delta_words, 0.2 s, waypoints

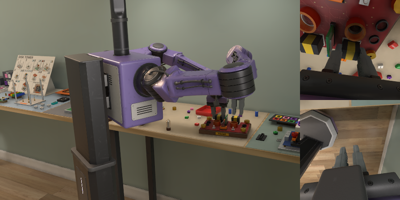R 320 417 1227, 0 100 0, 92 0 -40, 16. L 307 540 1531, 13 95 28, -92 1 40, 35. Base. Camera 600, -1 28 96, 100 5 0

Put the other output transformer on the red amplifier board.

R left 1 L left 1 up 1 close 10 B500500500
